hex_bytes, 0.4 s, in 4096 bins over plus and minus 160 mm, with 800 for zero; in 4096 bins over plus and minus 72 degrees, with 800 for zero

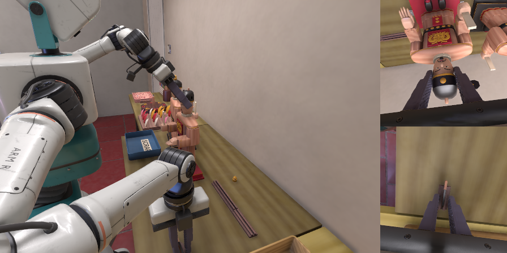R -14 490 335, 4 100 1, 94 -4 35, 21. L -15 220 711, 57 79 21, -34 0 94, 47. Base. Camera 518, 1 41 91, 100 -1 0

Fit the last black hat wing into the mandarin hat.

8007FA816800800800D6D800800800800800800B4B800800800
